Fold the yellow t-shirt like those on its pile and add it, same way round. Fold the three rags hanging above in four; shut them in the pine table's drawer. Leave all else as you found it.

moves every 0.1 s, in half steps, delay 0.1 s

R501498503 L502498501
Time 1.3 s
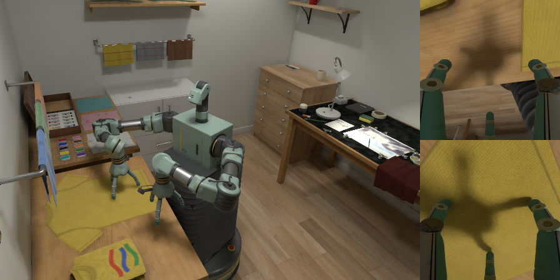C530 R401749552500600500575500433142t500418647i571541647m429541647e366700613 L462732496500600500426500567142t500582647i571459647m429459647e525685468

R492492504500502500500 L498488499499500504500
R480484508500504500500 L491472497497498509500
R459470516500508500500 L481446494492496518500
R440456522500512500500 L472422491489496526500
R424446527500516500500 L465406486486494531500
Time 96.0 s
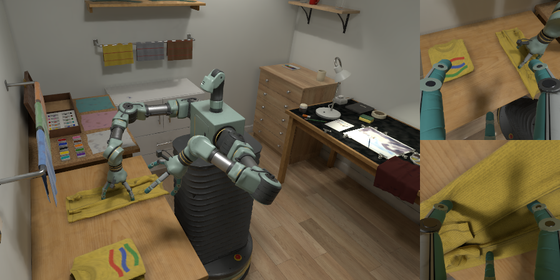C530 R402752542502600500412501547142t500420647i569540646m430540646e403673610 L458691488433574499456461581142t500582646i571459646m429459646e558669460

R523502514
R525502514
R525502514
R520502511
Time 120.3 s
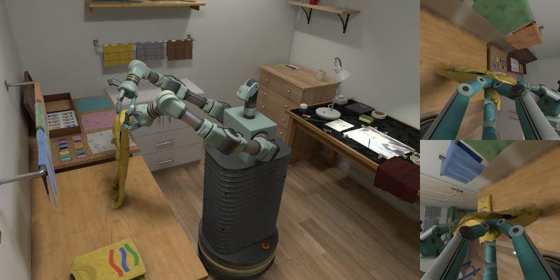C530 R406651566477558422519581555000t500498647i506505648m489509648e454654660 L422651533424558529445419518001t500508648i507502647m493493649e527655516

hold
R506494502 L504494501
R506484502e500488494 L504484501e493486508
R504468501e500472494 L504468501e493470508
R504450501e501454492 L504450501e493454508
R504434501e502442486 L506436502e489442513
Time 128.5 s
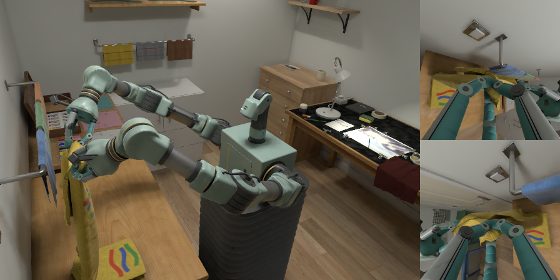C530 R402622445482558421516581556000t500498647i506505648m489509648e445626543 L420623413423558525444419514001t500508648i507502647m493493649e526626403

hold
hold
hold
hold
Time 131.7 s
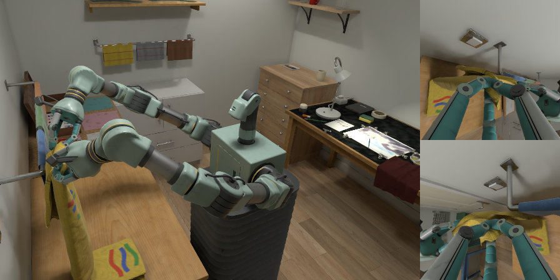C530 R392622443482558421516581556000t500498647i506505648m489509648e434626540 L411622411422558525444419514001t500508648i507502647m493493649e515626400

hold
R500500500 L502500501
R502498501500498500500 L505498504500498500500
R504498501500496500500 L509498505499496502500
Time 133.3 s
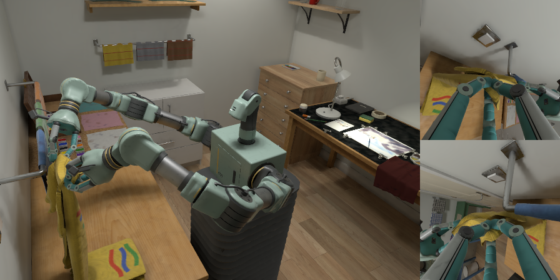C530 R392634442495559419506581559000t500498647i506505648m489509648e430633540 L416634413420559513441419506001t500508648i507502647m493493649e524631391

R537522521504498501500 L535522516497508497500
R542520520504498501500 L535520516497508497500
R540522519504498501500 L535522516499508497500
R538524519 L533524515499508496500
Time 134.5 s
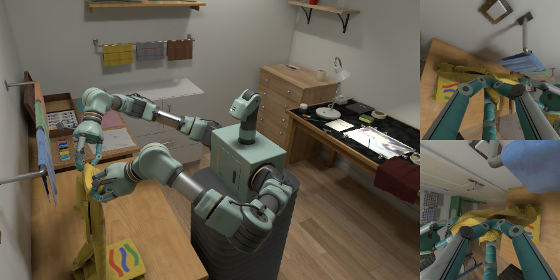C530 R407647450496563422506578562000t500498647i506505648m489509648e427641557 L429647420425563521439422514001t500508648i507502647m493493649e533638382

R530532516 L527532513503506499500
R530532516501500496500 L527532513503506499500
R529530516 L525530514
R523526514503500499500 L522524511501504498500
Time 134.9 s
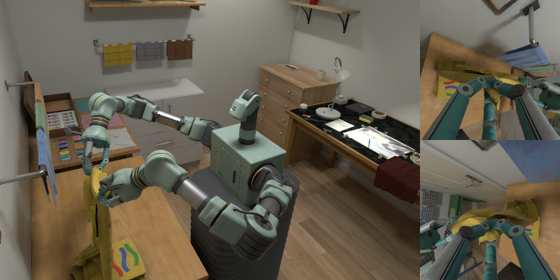C530 R411653452497563422508578563000t500498647i506505648m489509648e426644562 L433653422426563524439422515001t500508648i507502647m493493649e536642380

R516516509 L516516508
R511508506
hold
hold
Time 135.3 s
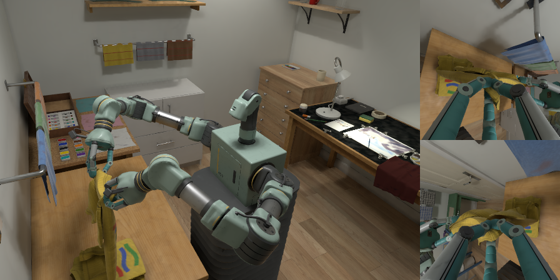C530 R413655453497564423507577563000t500498647i506505648m489509648e426645563 L435655423427563525438423515001t500508648i507502647m493493649e537643379

hold
hold
hold
hold
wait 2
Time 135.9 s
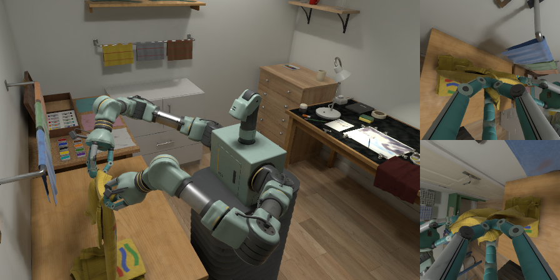C530 R413655454497564423508577563000t500498647i506505648m489509648e426645563 L435655423427563525438423515001t500508648i507502647m493493649e537643379

hold
hold
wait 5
R507502504 L507502504
R514508509501500498500 L512510508501502498500
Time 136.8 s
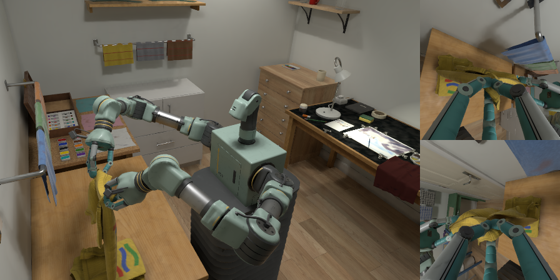C530 R413655454497564423508577563000t500498647i506505648m489509648e426645563 L435655423427563525438423515001t500508648i507502647m493493649e537643379

R521518513501500496500 L519520513501504496500
R528526518 L524526516503504497500
R531532521502500494500 L528530518503504497500
R535534522 L530532518503506497500
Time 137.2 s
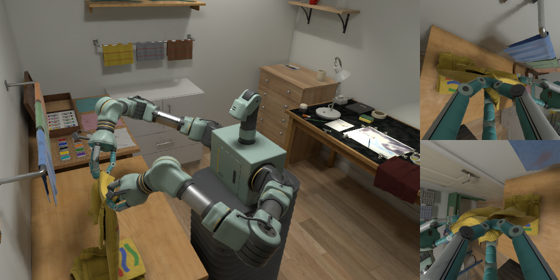C530 R416658455498564423509577564000t500498647i506505648m489509648e426647566 L437659424428564527437424515001t500508648i507502647m493493649e538645377

R535534522502500494500 L531534521504506495500
R535534522504500495500 L532536519504506495500
R533534521504500495500 L532536519504506495500
R533534521504500495500 L530534518504506495500
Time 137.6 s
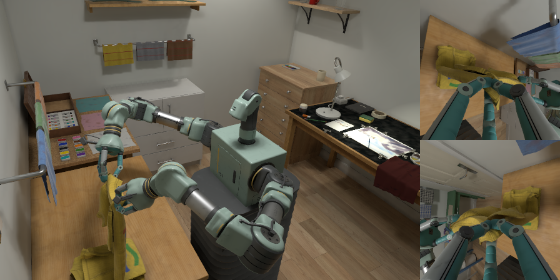C530 R421664459500565424511575565000t500498647i506505648m489509648e426650570 L442664427430565530436425516001t500507648i507502647m493493649e541648376

R534534519 L530534518
R534534519502500494500 L530534518503504497500
R534536519 L532536519501504496500
R534536519502498494500 L532536519504504495500
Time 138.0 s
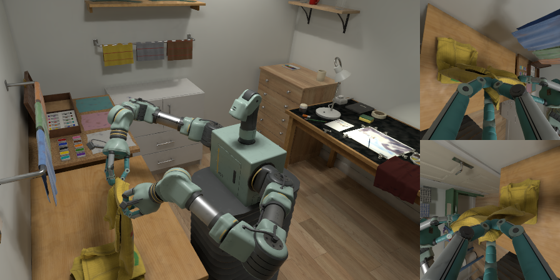C530 R426670462502566425513574566000t500498647i506505648m489509648e426653574 L446670430433566533435426516001t500507648i507502647m493493649e543652374

R534536519 L530536516504504495500
R534536519502500494500 L530536516503504497500
R534536519 L530536516503506497500
R532538519502500494500 L530538516
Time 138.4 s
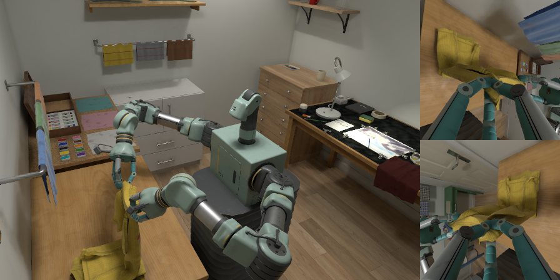C530 R431676465504567425515573566000t500498647i506505648m489509648e426656577 L451676433435567536434427516001t500507648i507502647m493493649e545655373

R532536519 L530538516503504497500
R532536517501500496500 L530536516503504497500
R529530516501500496500 L527530515503504497500
R523524512 L522524511
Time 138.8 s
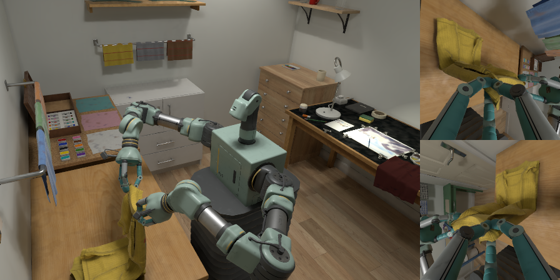C530 R436682467505567426516573567000t500498647i506505648m489509648e426659579 L455682435437567538433428517001t500507648i507502647m493493649e548659372

R515516507 L515514507
hold
L503500503
hold
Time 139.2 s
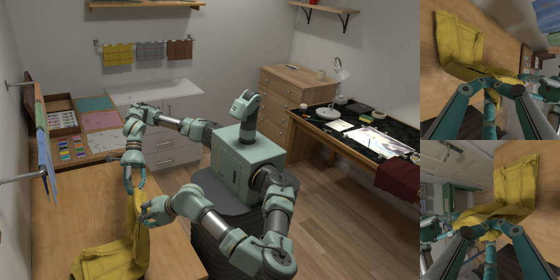C530 R438685468506567426517572567000t500498647i506505648m489509648e426660580 L457685436438568539433428517001t500507648i507502647m493493649e549660371

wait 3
L500498500
Le497496501
hold
hold
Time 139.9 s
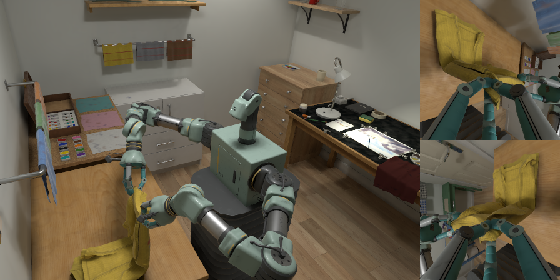C530 R438685468506567426517572567000t500498647i506505648m489509648e426660580 L457685436438568539432428517001t500507648i507502647m493493649e548659371

hold
hold
hold
R494500498501502496500 L497500497503498499500
R486504491502504494500 L488506492506496496500
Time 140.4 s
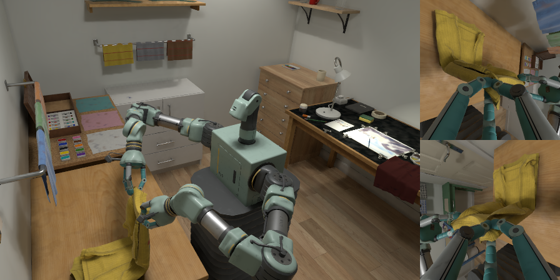C530 R438685468506567426517572567000t500498647i506505648m489509648e426660580 L457685436438568539432428517001t500507648i507502647m493493649e548659371

R473514485501506490500e495506484 L476514484510494495500
R465522478501506490500 L467522479511494493500
R459528476502508488500 L460526474511492493500
R459530476502508488500 L460528474511492493500
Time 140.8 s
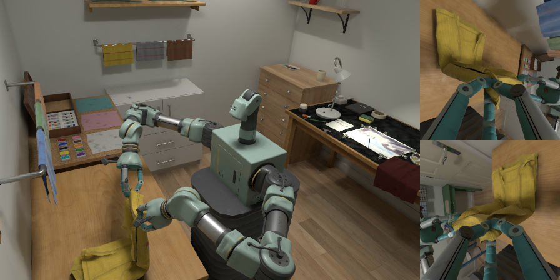C530 R434688466507568427523571567000t500498647i506505648m489509648e426661578 L453688434439568541430430511001t500507648i507502647m493493649e546662372

R461528477501510485500 L461528477513490494500
R463528477501514484500 L463528477515486492500
R463528477502518480500 L465530478516482489500
R461532477503520478500 L463532477517480487500
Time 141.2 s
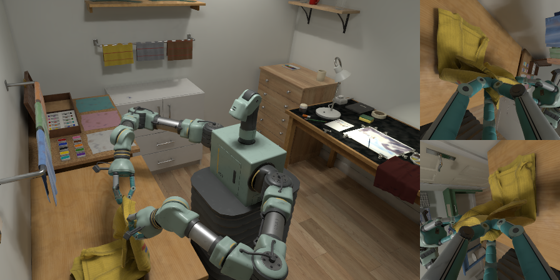C530 R426693461509568427534567566000t500498647i506505648m489509648e424665574 L446693429439567542426433500001t500507648i507502647m493493649e543666372

R461534477503518478500 L461534477517482487500
R461536477502518480500 L461536477518482489500
R461536479502518480500 L461538477518482489500
R463536477502518482500 L461536477516482489500
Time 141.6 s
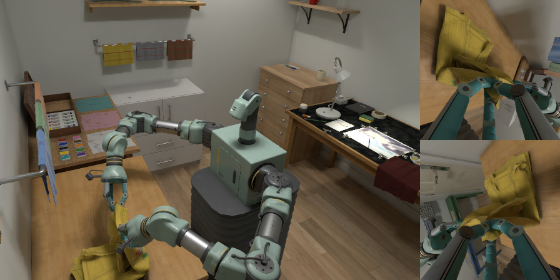C530 R420698458509568427547562563000t500498647i506505648m489510648e423668570 L440698426440568542422438488001t500507648i507502647m493493649e539669373

R463536477502518482500 L463536477516484489500
R463536477502516482500 L463536477516484489500
R465536480502516480500 L465536478516482489500
R466534481502518480500 L466534481516482489500
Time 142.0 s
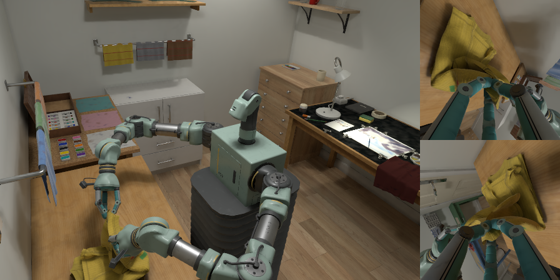C530 R414705454510568427559555559000t500498647i506505648m489510648e423672566 L434705422440567543420445476001t500507648i507502647m493493649e535673375

R471528484502520480500 L472530482516480489500
R477524486503520478500 L477524486516480489500
R479522487503520478500 L479522487517480487500
R481520487503520478500 L480520489517480487500
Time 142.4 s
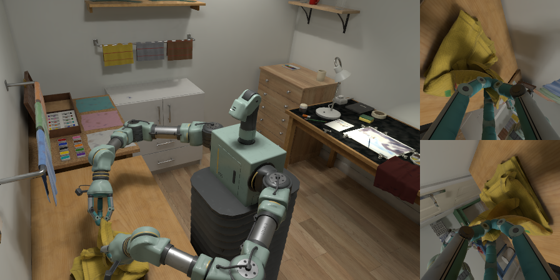C530 R409710451511568427572545553000t500498647i506505648m489510648e422675562 L429710419440567543420455461001t500507648i507502647m493493649e532676376

R481520487503522478500 L480520489517480487500
R480522489503522478500 L480520489519480487500
R480522489503522478500 L481522487520478485500
R481522487503520478500 L481522487520478485500
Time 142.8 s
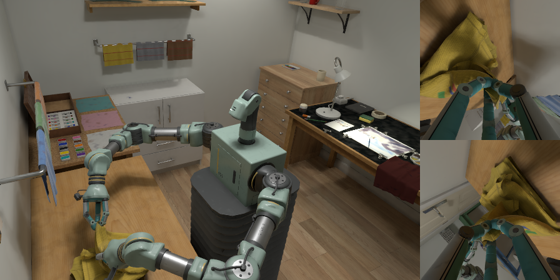C530 R406713449510568427581536545000t500498647i506505648m489510648e422677559 L425713417441568544422464450001t500507648i507502647m494492649e530679378

R481522487503520478500 L481522487518478485500
R481522487506520477500 L480522489517480487500
R479524487506522477500 L478524489517480487500
R479524487506522477500 L478524489517480487500
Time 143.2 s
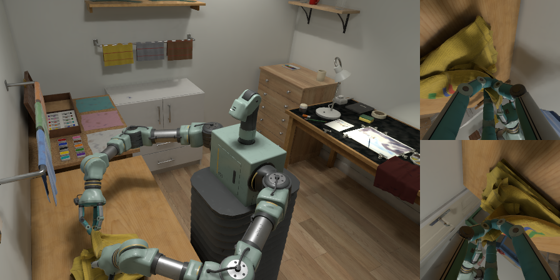C530 R402717447511568427590525537000t500498647i506505648m490510648e422680555 L422717415441568544426476438001t500507648i508502647m494492649e527681379

R479524487503522478500 L479524487519480487500
R480524489503520478500 L481524487519478487500
R481524487503520478500 L481524487519478487500m533524469
R480524489503520478500 L480524489518478485500
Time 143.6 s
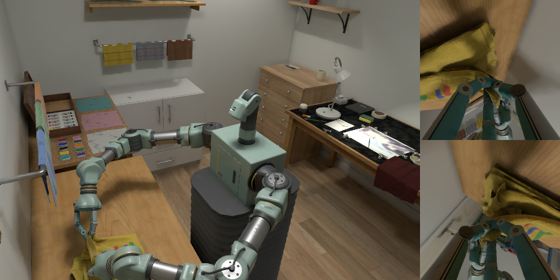C530 R399722445511568428596512527000t500498647i506505648m490510648e422682552 L418722413441568544432488428001t500507648i508502647m494492649e523683382

R479524487503522478500 L479526487518480485500
R479524487503522478500 L479526487518480485500
R479526487503522478500 L479526487517480487500
R481526487505520478500 L481524487517480487500
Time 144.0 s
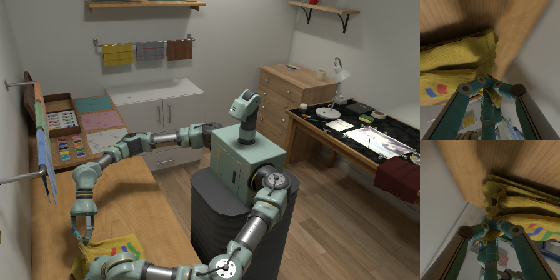C530 R395726443512568428599500515000t500498647i506505648m490510648e423684547 L415726411442568544440501420001t500507648i508502647m495492648e520685384

R482522490504518482500 L482522490516482490500
R488516492503514484500 L488518492513486492500
R493508496 L493510496508490494500
hold
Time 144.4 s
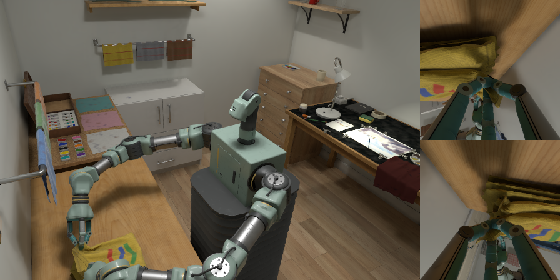C530 R392730441512568428599489506000t500498647i506505648m490510648e424686543 L412730409442568545448511415001t500507648i508502647m495492648e517687387

hold
hold
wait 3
R502500501499502497500 L502500501503498499500
R500502500499506496500 L500502500505496497500
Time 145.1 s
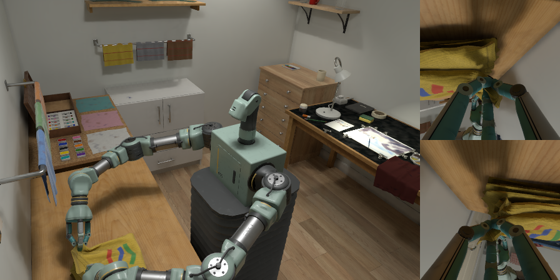C530 R392730441512568428599488505000t500498647i506505648m490510648e424686543 L411730408442568544450513415001t500507648i508502647m495492648e517687387

R496508499499508491500 L499508497508492496500
R494510498500512487500 L497510495510490495500
R494514498499512485500 L496512492512488496500
R494514500499514485500 L496512492515488494500
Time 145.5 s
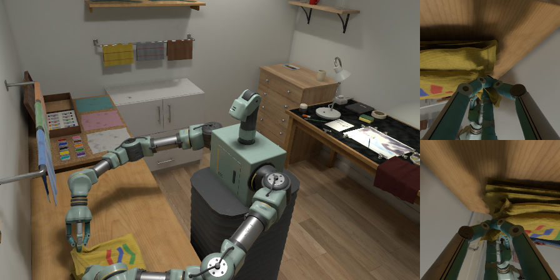C530 R391732440512567427599483501000t500498647i506505648m490510648e424687542 L411732408442568545453517413001t500507648i508502647m495492648e516688388

R496512501500512487500 L498510493512490496500
R496508501499510489500 L499508496510492495500
L501504498505494497500
hold
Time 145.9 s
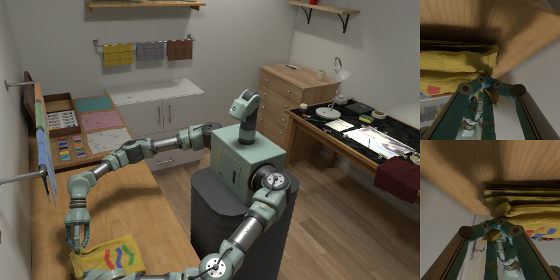C530 R390734440513566426597476495000t500498647i506505648m490510648e424689541 L410734406441566546459524412001t500507648i508502647m495492648e515690389

R502498501
hold
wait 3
Rt500526481i468480471m531478473 L504496499t500474482i469513473m531524470
Rt500514489i479487482m521484483 Lt500484489i479508484m520517481
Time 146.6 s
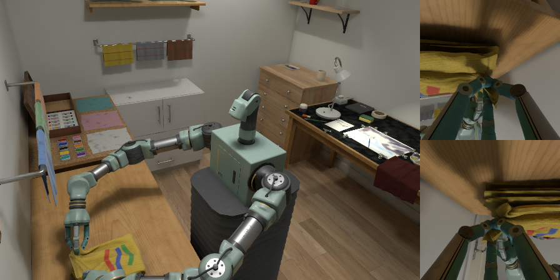C530 R389734440513566426597475494000t500498647i506505648m490510648e425689540 L410734406441566546460525412001t500507647i508502647m495492648e515690389

Rt500493497i500498494m503494494 Lt500504497i500496496m499505494
Rt500482500i513507499m491502499 Lt500516500i513489500m485497498
R503496503t500485500i515509500m489504500 L504498499t500517500i514485501m483496499
R503496505t500483501i514509502m488505502 Li513486503m483495501
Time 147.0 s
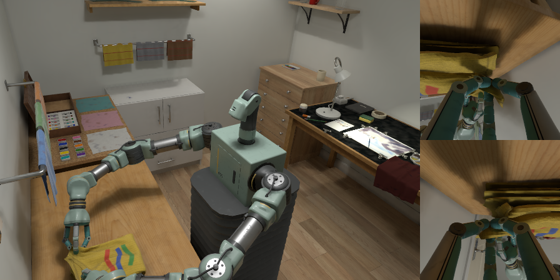C530 R389734440513566426597475494019t500483646i515509646m484510646e425689540 L410734406441566546460525412022t500521647i516494645m485491645e515690388

R502496507t500492500i506504501m495503501 L507498498t500504500i505494501m493497501
R499496508t500497500m499501500 L508496496m499499501
R498496512 L509496492t500499500i499501500
R495498515 L510496489
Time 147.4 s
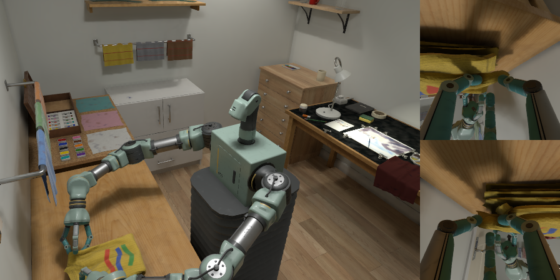C530 R389734441513566426597475494033t500476646i521512647m479512647e424689541 L410734405441566546460525412034t500525647i521487646m478488647e516690388

R491498520 L514496484
R489498526 L518496478m501500500
R486496529 L521496475
R485496533 L522496471
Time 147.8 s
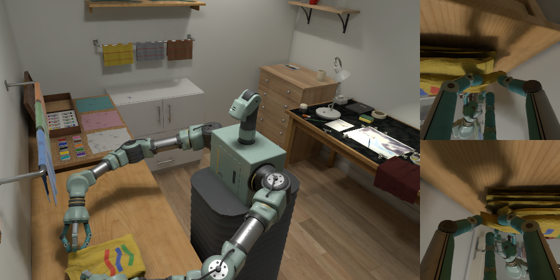C530 R387734444513566426597475494033t500476646i521512647m479512646e424689543 L412734402441566546460525412032t500524646i521488646m479488647e517690387

R484496537 L523498468
R481496540 L525498464
R480498542 L527498463
R481498540 L526496464
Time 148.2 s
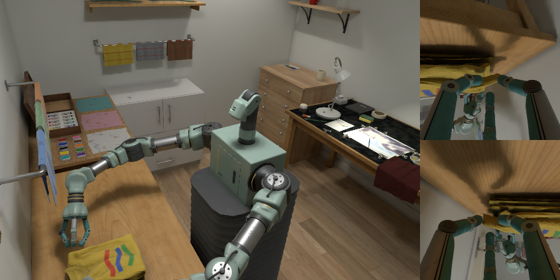C530 R383734450513566426597475494033t500476646i521512647m479512646e424689546 L416734396441566546460525412032t500524646i521488646m479488647e520690385

R486498529 L521496473
R494496517
R499496508
hold
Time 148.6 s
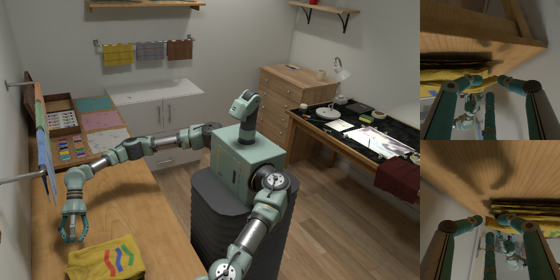C530 R381734453513566426597475494033t500476646i521512647m479512646e424689548 L418734393441566546460525412032t500524646i521488646m479488647e522690384

hold
hold
R507494504503496505500t500495500i504502500m496502500 L505492504496504501500t500504500i504498500m496498500
R513492506504492512500t500487500i511506500m489506500 L507488504489508503500t500513500i511493500m489494500
R519488513510488522500t500479500i517510500m482510500 L512480508480516504500t500520500i518490500m482490500
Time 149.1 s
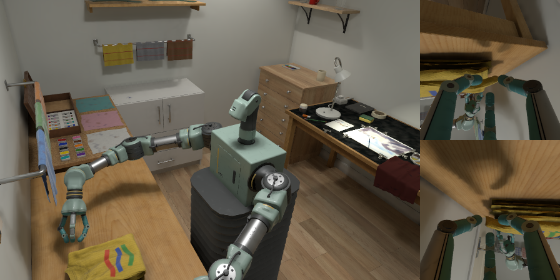C530 R382734454512567427598478496048t500467647i528516647m473516647e424688548 L418734393441567545457522412048t500533647i527484647m473484647e522689384

R526482517511484531500t500476500i522512500m478513500 L516474509472520503500t500524500i522487500m478487500
R529476520512480535500t500479500i520511500m480511500 L519468513467524504500t500525500i524486500m476486500
R528472524513478538500 L523466514465524505500t500525500i524486500m476486500
R527470526513478538500 L522464516465526505500t500527499i524486499m476486499
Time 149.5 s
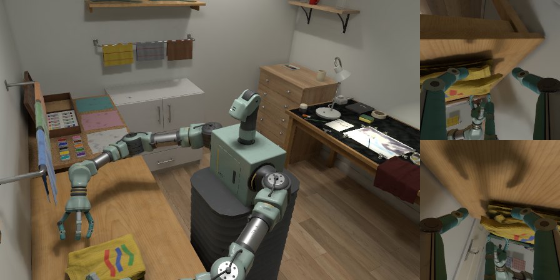C530 R385732457507573432600494504095t500444647i548527647m452527647e423684554 L421730394445573541448508415105t500561647i552470647m448470648e523684382

R527468528512478540500 L524462516465526505500t500521500i518490500m481489499
R526466530512478540500m499501500 L526460517465526505500t500510500i511494499
R526462530512478540500 L525460519465526505500t500505500
R525460532515478539500 L527458520465526505500t500503499
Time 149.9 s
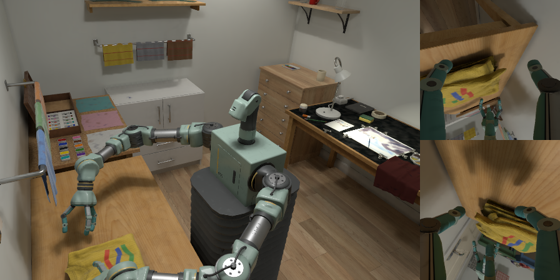C530 R389727461498578437597515516099t500442647i550529647m450529647e422678561 L424725396448578534436490423142t500581647i570460647m429459647e526678379

R525458533515478539500 L527458520465526505500t500501500
R525458533515478539500 L529454522465526505500
R523456533513478538500 L529456522465526505500t500499500
R522460530513476538500e505454525 L527460521465526505500
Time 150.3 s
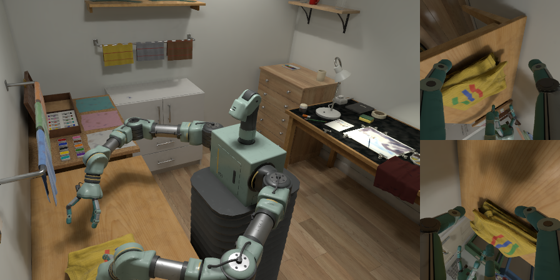C530 R392721466488581443589534529099t500442647i550529647m450529647e423671567 L428718399449582525427475437142t500582647i571459646m429459647e529671378

R518464527513478538500 L523464520465526505500e504454499
R517468525512478540500 L519468519465524505500
R514468521512478540500 L517468520465524505500
R513468523514478540500 L515470524465526503500
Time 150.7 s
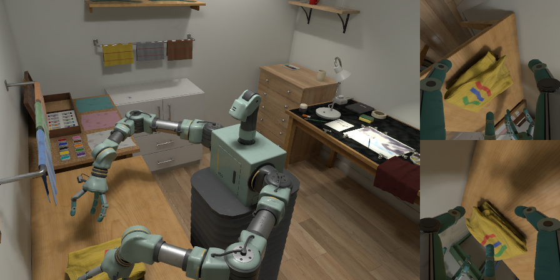C530 R394716470477581446576549542099t500442647i550529647m450529647e424664571 L431713402450585516420462453142t500582646i571459646m429459647e530664377

R513468523515478539500 L515472526465526503500
R513468523515478539500 L513472530465526505500
R511466525513478538500 L513470530465526505500
R513466525513478538500 L514468534465526505500
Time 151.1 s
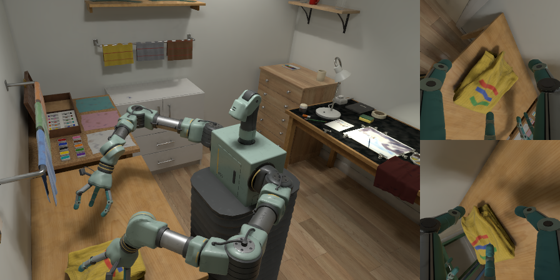C530 R395711474467579449559560555099t500442647i550529647m450529647e425659574 L433709405449586506416452473142t500582646i571459646m429459647e530658378

R512462527513478538500 L513468536465526505500
R512462527512478540500 L512468540465526505500
R510462528512478540500 L512468540465524505500
R510460528514478540500 L512468542465524505500
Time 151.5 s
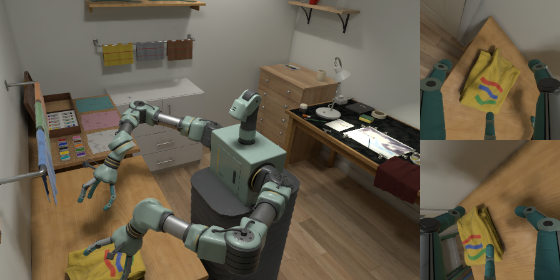C530 R396705478456575450538566565099t500442647i550529647m450529647e427655578 L435705411447585497415447495142t500582646i571459646m429459647e529651380

R510460528515478539500 L511468544465526505500
R509458530515478539500 L510466545465526505500
R509458530513478538500 L510466545465526505500
R509456530513478538500 L512464548465526505500
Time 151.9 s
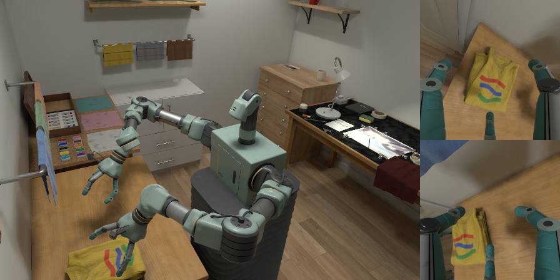C530 R397699483447568449515566573099t500442647i550529647m450529647e429652583 L436700418444582488418446518142t500582646i571459646m429459647e526644383

R508456532513478538500 L511464550463524505500
R508454532512478540500 L510464552463526505500
R508454534512478540500 L510466552465526505500
R508452534512478540500 L510466552465526505500
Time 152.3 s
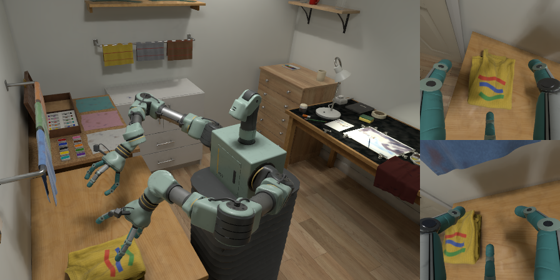C530 R398692488440559447492562578099t500442647i550529647m450529647e432650589 L437694425439577481423449539142t500582646i571459646m429459647e523637388

R508452534515478539500e522488541 L510464552465526505500
R506450533515478539500e524492544 L512464552465524505500
R506452532513478538500e525494544 L512464552465524505500
R505458529510482533500 L510468547471522505500
